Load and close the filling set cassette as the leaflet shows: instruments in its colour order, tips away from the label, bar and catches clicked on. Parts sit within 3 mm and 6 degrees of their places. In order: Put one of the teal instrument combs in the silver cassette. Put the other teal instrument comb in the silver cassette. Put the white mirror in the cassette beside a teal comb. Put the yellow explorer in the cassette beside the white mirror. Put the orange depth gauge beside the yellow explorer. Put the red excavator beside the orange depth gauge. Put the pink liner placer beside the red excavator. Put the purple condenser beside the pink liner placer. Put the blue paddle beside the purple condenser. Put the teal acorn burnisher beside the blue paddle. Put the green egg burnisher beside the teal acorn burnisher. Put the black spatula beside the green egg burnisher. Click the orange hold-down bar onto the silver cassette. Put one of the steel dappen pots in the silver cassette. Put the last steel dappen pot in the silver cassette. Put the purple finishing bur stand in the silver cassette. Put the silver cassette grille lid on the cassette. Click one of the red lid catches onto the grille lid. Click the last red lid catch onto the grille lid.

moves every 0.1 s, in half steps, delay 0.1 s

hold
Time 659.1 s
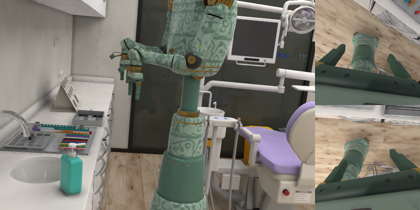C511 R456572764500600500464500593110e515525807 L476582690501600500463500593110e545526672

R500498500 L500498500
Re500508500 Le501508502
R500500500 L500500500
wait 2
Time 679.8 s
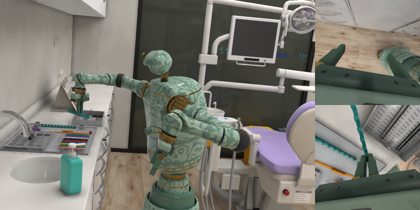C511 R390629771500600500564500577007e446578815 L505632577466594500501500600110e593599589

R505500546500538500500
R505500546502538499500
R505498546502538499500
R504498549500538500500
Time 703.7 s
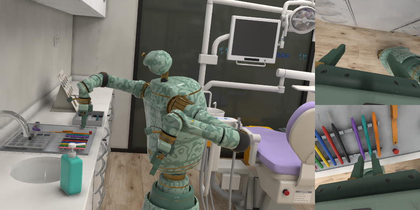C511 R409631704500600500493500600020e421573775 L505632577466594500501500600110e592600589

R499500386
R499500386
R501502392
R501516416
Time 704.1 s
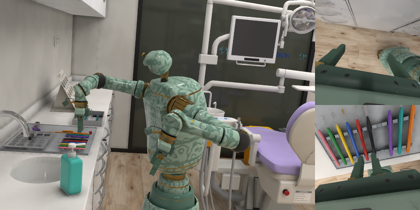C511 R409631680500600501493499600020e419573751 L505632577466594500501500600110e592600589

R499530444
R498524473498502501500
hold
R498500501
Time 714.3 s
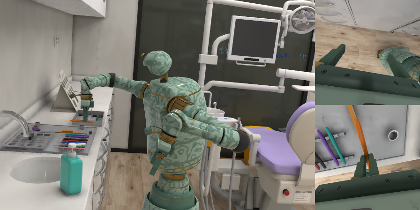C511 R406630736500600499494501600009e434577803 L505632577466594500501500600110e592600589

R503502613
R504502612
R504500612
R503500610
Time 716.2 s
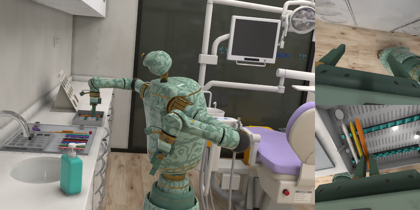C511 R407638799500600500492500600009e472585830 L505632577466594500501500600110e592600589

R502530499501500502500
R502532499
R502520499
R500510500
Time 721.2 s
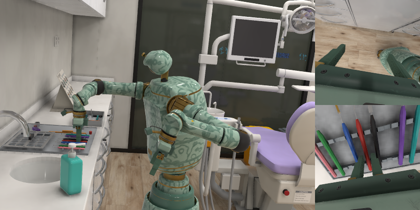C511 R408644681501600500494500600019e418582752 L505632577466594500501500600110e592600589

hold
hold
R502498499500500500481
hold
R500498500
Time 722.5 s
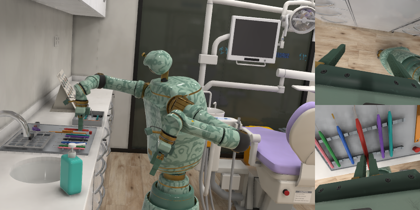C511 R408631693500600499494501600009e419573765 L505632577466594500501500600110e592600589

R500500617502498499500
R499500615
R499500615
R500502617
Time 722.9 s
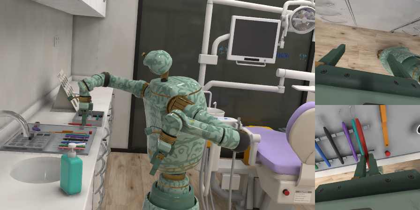C511 R407630717500600499493501600009e426574788 L505632577466594500501500600110e593600589

R500502617
R499500615
R499500615
R500500617
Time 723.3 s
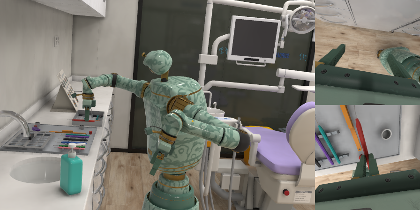C511 R407630741500600499493501600009e438577807 L505632577466594500501500600110e593600589

R500500617
R499500615
R500500617
R499500615
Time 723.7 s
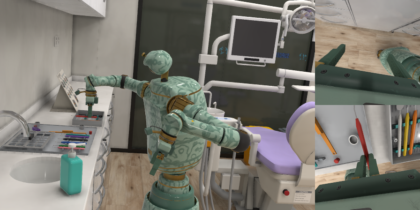C511 R407630765500600499493501600009e453580821 L505632577466594500501500600110e593600589

R499502615
R498504618
R497506616500498500500
R499520596
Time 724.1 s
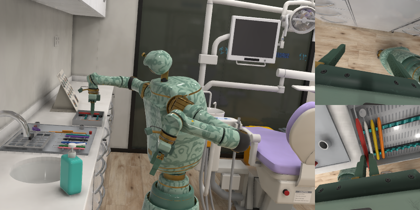C511 R407631789500600500493500600009e467583828 L505632577466594500501500600110e593600589

R501540560
R501542529
R499522510
hold
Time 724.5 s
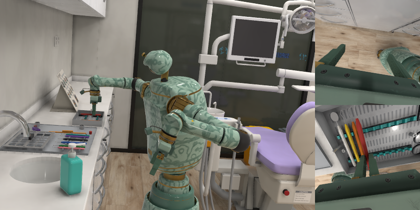C511 R407637803500600499492501600009e474584830 L505632577466594500501500600110e593600589

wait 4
R502498499
hold
R502500499
R502500499
hold
R500502500
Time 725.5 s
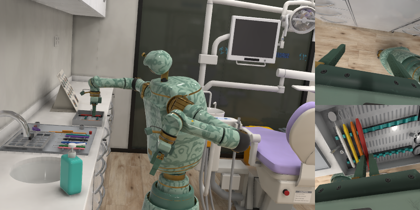C511 R407638803500600500492500600009e474584831 L505632577466594500501500600110e592600589

R500516500
R502530499501500502500
R501530502
R501522502
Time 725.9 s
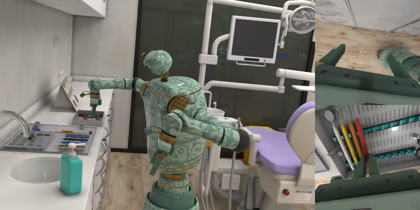C511 R407642803500600500492500600009e474584831 L505632577466594500501500600110e592600589

R501512502
R502504499500500500510
R502500499500500500504
hold
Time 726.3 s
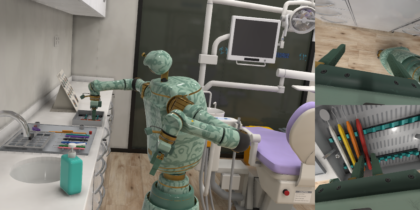C511 R407644804500600500492500600019e474584831 L505632577466594500501500600110e592600589

hold
R500494500
R501462497
R501430486
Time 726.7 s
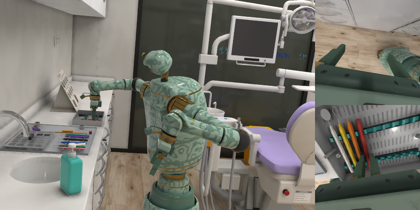C511 R407643803500600500492500600013e474584831 L505632577466594500501500600110e592600589

R502432452
R502452417
R502476394
R503492389
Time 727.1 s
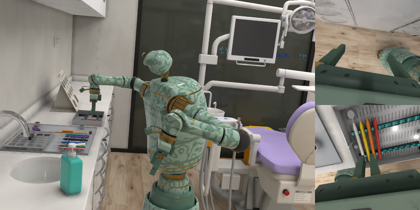C511 R407631791499600500492500600013e470583829 L505632577466594500501500600110e593600589

R504498386
R504500383499502498506e428490462
R503500384e428486457
R503500384e423482446
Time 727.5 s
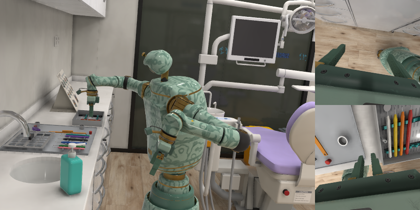C511 R407631767500600501493499600019e457582823 L505632577466594500501500600110e593599589

R504500386
R504498386
R504498386
R503500384
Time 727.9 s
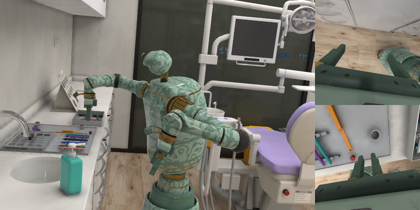C511 R408631743500600501493499600019e441578810 L505632577466594500501500600110e592600589

R503500384
R503500384
R503498384
R502500382
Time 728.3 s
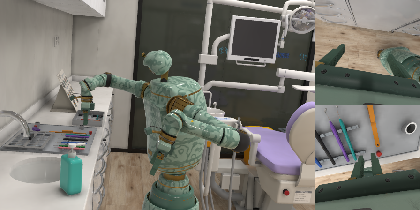C511 R409631719500600501493499600019e427575791 L505632577466594500501500600110e592600589

R502500382
R502500382
R502498382498500501500
R501500385
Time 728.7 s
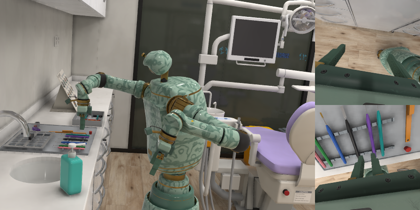C511 R409631694501600501493499600019e420573768 L505632577466594500501500600110e592600589

R501500385
R503500384e509512387
R501500385
R502502387
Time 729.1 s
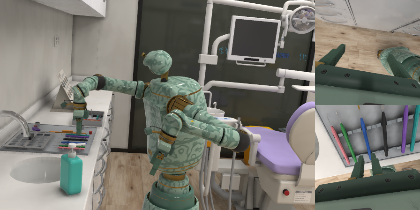C511 R410631670501600501493499600019e420573744 L505632577466594500501501600110e592600589

R501518413
R498528443
R498524473
hold
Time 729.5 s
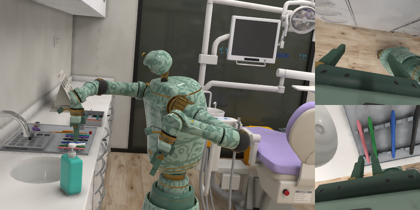C511 R410635653501600501493499600019e425577724 L505632577466594500501500600110e592599589

hold
hold
hold
hold
R498498501
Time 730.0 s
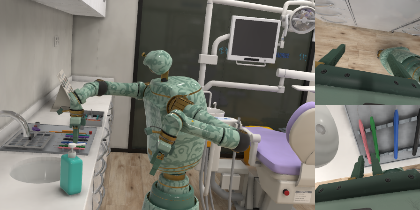C511 R410635653500600500493500600019e425578724 L505632577466594500501500600110e593599589

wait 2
R501500502
hold
R501502502
R501518502500502500500
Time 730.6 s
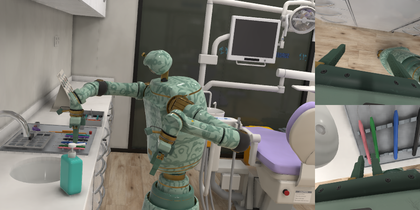C511 R410636653500600500493500600019e425578724 L505632577466594500501500600110e593599589

R503536501
R503540501
R501532502
R501518502
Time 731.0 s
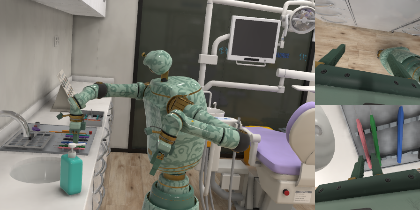C511 R410642653500600500494500600019e425581724 L505632577466594500501500600110e593599589

R500506500
hold
R500500500
R501500502500500500481
hold
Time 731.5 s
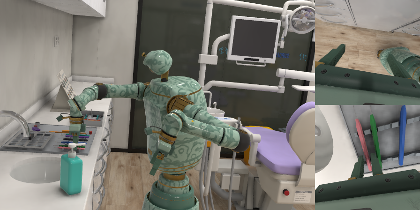C511 R410644653500600500494500600019e425583724 L505632577466594500501500600110e593599589

hold
hold
R500492500
R501462502
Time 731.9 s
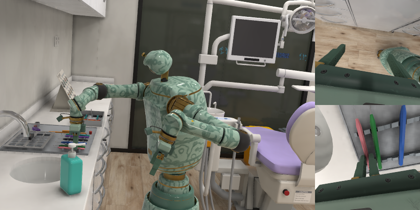C511 R410644653500600500494500600009e425583724 L505632577466594500501500600110e593599589

R502434511
R502430543500498500500
R506450576
R508474598502498499500
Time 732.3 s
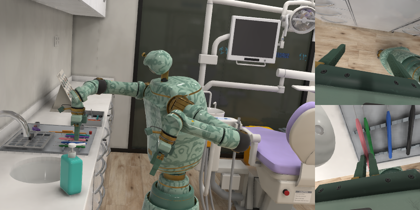C511 R410632659500600500493500600009e424576728 L505632576466594500501500600110e593599589

R508490607502496499500
R510498610
R510500613501498497500
R510502613501498497500
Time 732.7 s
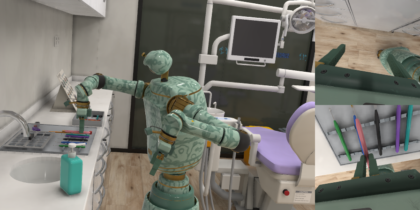C511 R412630681499600499491501600009e419573750 L505632577466594500501500600110e593600589

R509502611502496499500
R509500609
R510500610503496498500
R512500612e531514603
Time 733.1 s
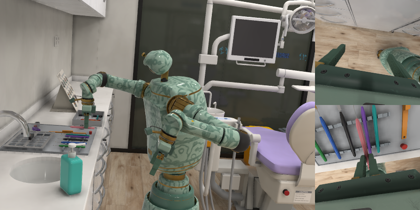C511 R414630703499600499489501599009e421573773 L505632577466594500501500600110e593600589

R509500611502496499500
R508500610
R509500609502496499500
R510502610
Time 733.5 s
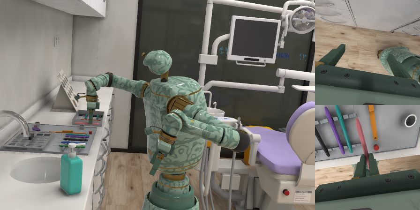C511 R415630726499600499486501599009e429576795 L505632577466594500501500600110e592600589

R509502611502496499500
R509500611
R510500610502496499500
R509500609
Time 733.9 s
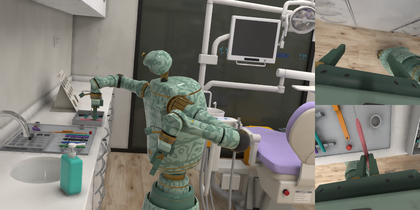C511 R417630749500600499484500599009e444579814 L505632577466594500501500600110e592600589

R508500610502498499500
R509500611502498499500
R509500611502496499500
R509500611502496499500
